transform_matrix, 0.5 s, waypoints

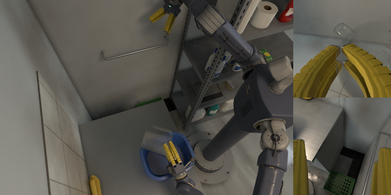R 599 -406 445, 59 58 -56, 65 -75 -9, 110. L 531 241 280, 43 -81 41, 14 -39 -91, 2. Camera 629 563 1297, 1 -50 -87, -100 -5 1
right matrix: 0.477 0.650 0.591 0.599 0.311 -0.754 0.578 -0.406 0.822 -0.092 -0.562 0.445; gripper: 0.110
left matrix: -0.893 0.141 0.428 0.531 -0.448 -0.388 -0.806 0.241 0.053 -0.911 0.409 0.280; gripper: 0.002

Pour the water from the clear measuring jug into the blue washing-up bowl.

left matrix: -0.888 0.087 0.451 0.539 -0.449 -0.375 -0.811 0.239 0.099 -0.923 0.372 0.280; gripper: 0.000
